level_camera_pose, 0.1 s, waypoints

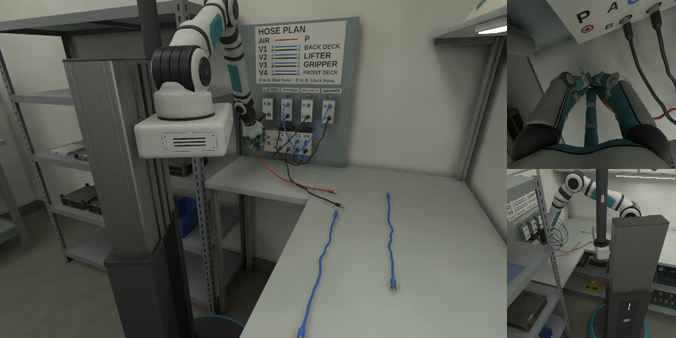R 15 412 1339, 25 89 39, -7 42 -90, 10, tips 0 -13 147, 12 -4 147, 8 11 147, -8 10 147, -13 -4 147. Base. Camera 530, -1 37 93, 100 2 0
R504603585525589539493542410010t500500500i500500500m500500500r500500500l500500500 B500500500

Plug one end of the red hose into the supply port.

R506601586538585535487542410000t500501500m492496496r509500497
